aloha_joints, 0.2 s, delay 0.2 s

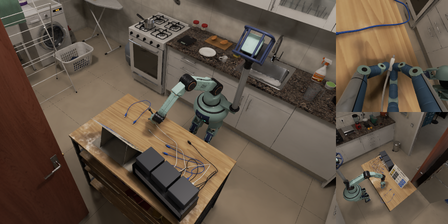R joints 14 47 86 141 -65 51, 436 -266 39, -41 -51 -76, -77 64 -2, 4, tips 0 -14 146, 8 4 146, -2 6 142. Torso joints 291. Base. Camera 1480 641 1574, -56 -41 -72, -64 77 6
[0.241, 0.818, 1.508, 2.463, -1.142, 0.887, 0.02, 0.000, -0.014, 0.146, 0.008, 0.004, 0.146, -0.002, 0.006, 0.142, 0.291, 0.000, 0.000, 0.000]

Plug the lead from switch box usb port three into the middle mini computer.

[0.235, 0.674, 1.633, 2.455, -1.133, 0.891, 0.02, 0.000, 0.003, 0.137, -0.013, -0.007, 0.131, 0.009, -0.005, 0.133, 0.291, 0.000, 0.000, 0.000]
